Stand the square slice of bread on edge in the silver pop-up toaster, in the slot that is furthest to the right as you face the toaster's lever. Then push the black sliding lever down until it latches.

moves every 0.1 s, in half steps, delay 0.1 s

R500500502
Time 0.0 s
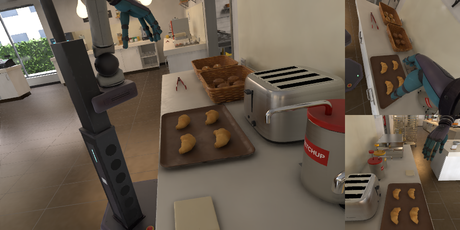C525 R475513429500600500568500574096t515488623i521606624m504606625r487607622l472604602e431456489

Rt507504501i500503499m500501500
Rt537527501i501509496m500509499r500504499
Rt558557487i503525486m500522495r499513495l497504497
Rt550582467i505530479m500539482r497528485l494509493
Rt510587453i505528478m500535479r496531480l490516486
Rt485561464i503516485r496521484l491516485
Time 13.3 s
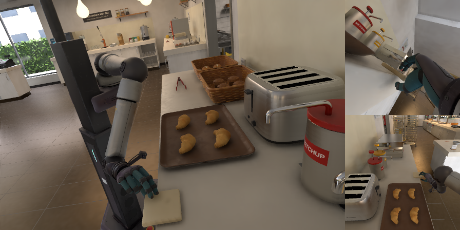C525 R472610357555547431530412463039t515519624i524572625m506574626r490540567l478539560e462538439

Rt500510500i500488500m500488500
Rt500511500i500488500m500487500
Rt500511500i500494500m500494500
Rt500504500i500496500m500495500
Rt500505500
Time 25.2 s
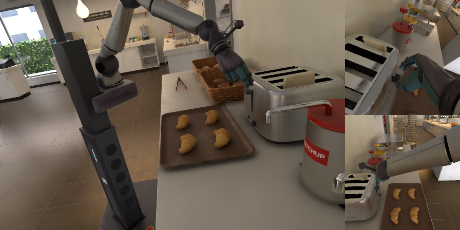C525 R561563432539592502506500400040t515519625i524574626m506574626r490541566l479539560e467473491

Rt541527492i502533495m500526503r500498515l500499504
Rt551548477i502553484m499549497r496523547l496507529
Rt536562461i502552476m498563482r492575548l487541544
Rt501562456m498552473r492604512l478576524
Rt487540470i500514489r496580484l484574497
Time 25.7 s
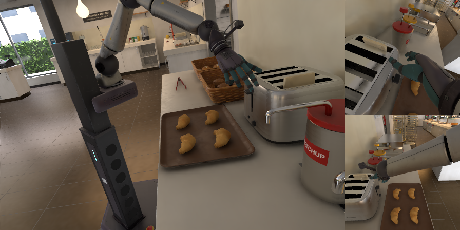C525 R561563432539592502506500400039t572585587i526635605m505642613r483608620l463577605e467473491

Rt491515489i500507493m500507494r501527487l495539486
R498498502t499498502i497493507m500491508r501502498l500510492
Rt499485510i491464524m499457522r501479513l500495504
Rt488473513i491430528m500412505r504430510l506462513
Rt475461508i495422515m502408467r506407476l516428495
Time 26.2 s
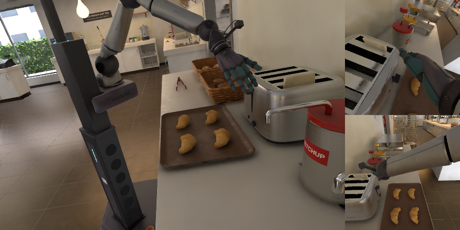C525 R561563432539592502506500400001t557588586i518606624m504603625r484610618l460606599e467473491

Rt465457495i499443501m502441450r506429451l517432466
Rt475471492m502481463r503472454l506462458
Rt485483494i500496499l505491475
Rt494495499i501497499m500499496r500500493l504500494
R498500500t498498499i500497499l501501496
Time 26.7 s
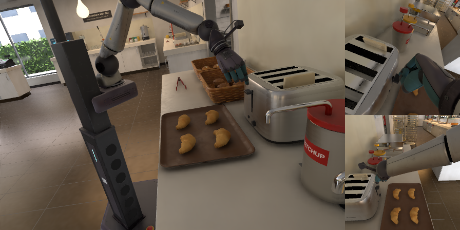C525 R561563432539592502506500400000t523546581i517552626m506544575r490540568l477538563e467473491

R498510500t499499499i500497499e502504492
R498522502
R498532502t499500499
R498534502
R498538502
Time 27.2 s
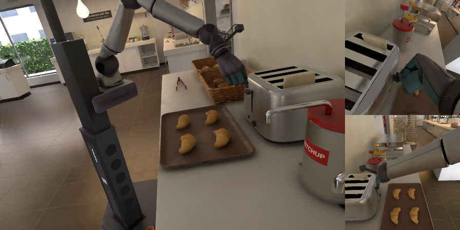C525 R561567432539592502506500400000t522544580i517547624m506543574r490540566l478539559e468474490

R498542502
R498550500
R498558500
R498564502i500502501
R498566502
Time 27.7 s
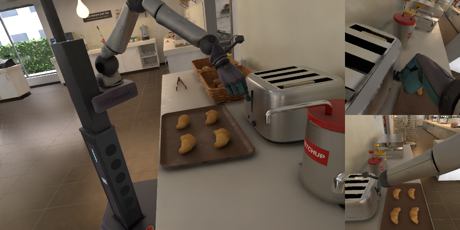C525 R561577432539592502506500400000t521544580i518546624m506543574r490540566l478539559e473478491

R498562502i499504501e530532504
R498554504
R498538504i499503501
hold
hold
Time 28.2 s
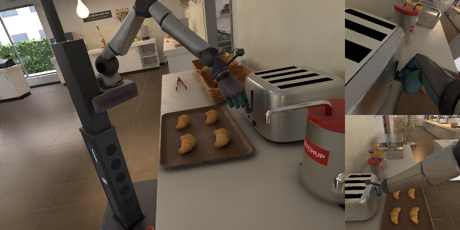C525 R561588432539592502506500400000t521544580i517547624m506543574r490540566l478539559e479484493

Ri500501500
hold
R496500502i500499500
R490484501i500502501
R480466501i500501501
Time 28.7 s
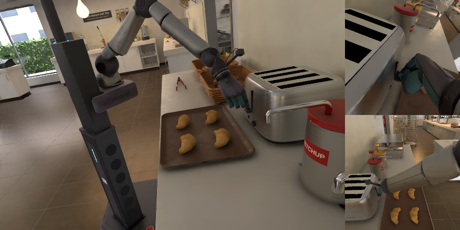C525 R561587432539592502506500400000t521544580i517548624m506543574r490540566l478539559e479483493

R462442498
R446426497
R430420496
R422420496
R420426496e416438501
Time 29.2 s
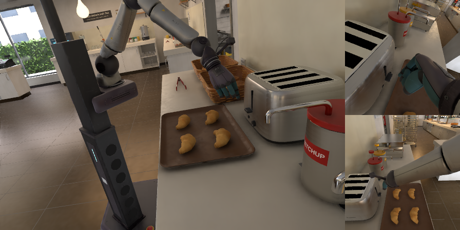C525 R551574431539592502506500400000t521544580i518547624m506543574r490540566l478539559e470474494

R422432496
R436444498
R450456499
R472474500
hold
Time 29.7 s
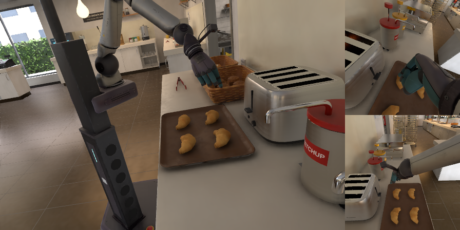C525 R536561431539592502506500400000t521544580i518547624m506543574r490540566l478539559e452462495

hold
hold
hold
hold
hold
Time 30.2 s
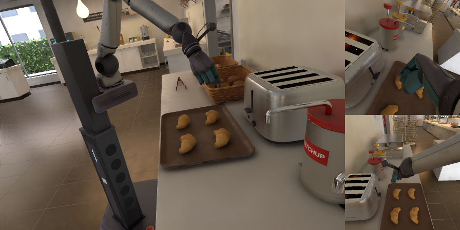C525 R536561431539592502506500400000t521544580i518547624m506543574r490540566l478539559e452462495

hold
hold
hold
hold
hold
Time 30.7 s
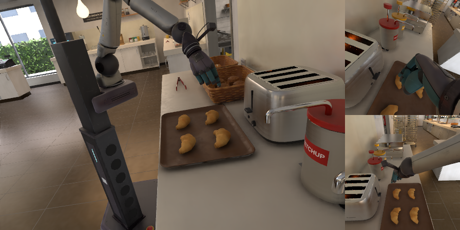C525 R536561430539592502506500400000t521544580i518547624m506543574r490540566l478539559e452462495

done
